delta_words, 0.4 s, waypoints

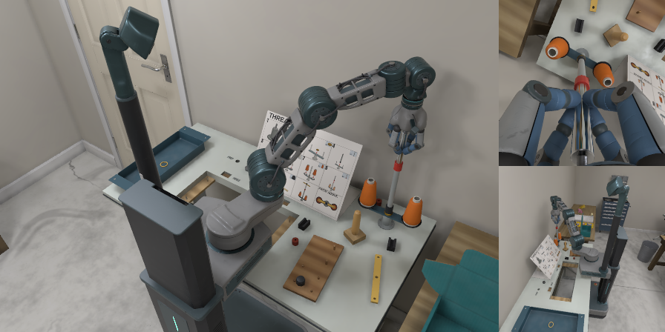R 424 850 1053, -1 100 0, -59 0 81, 11, tips 0 -15 155, 15 0 156, 0 16 156, -15 0 156. Base. Camera 1206, -4 65 76, 100 7 0

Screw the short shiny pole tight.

R right 1 up 2 cw 55 close 11t500524484i462500469m500461468r539500468 B500500500
